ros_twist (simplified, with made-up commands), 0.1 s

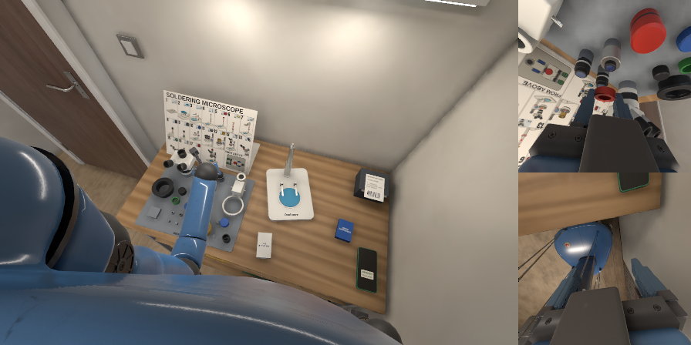R 136 -222 147, 5 0 -100, 0 -100 0, 94. L 512 380 109, 44 37 -82, -64 77 0, 36. Base. Camera 95 20 941, 49 15 -86, 30 -95 0

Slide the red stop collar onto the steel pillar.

right_twist: {linear: {x: 0.000, y: 0.000, z: 0.000}, angular: {x: 0.00, y: 0.00, z: 0.00}}
right_gripper: {position: 0.094}
left_twist: {linear: {x: 0.118, y: -0.143, z: 0.116}, angular: {x: 0.00, y: 0.00, z: 0.00}}
left_gripper: {position: 0.027}
cmd_vel: {linear: {x: 0.000, y: 0.000}, angular: {z: 0.00}}
